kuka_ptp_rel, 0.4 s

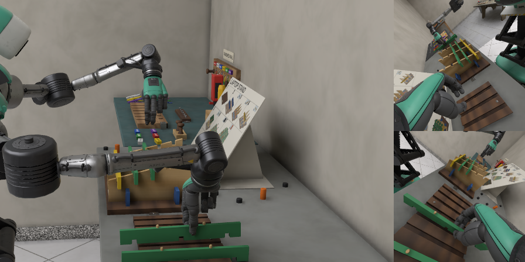R joints 91 67 -70 67 119 -90 -83, 547 -408 48, 0 0 -100, 12 99 0, 5, tips 15 37 125, 24 57 125, 6 57 126, -9 40 62, -21 40 56. L joints 91 44 -49 66 105 -104 -68, 587 255 140, 0 0 -100, 9 100 0, 18, tips 15 -31 124, 23 -64 126, 6 -63 125, -10 -40 66, -22 -39 59. Torso joints 146. Base. Camera 227 -1507 531, 28 93 -23, 96 -28 3

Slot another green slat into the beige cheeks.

R: PTP_REL {A1 3.87, A2 5.29, A3 1.89, A4 22.10, A5 -6.51, A6 14.11, A7 38.05}
R: GRIP(0.0)
R: SET_ring({ring_x -0.9, ring_y 0.9, ring_z -2.0})
R: SET_little({little_x -0.2, little_y 1.2, little_z -2.3})
L: PTP_REL {A1 0.10, A2 -0.16, A3 -0.06, A4 -0.25, A5 -0.07, A6 -0.03, A7 -0.07}
L: GRIP(17.8)
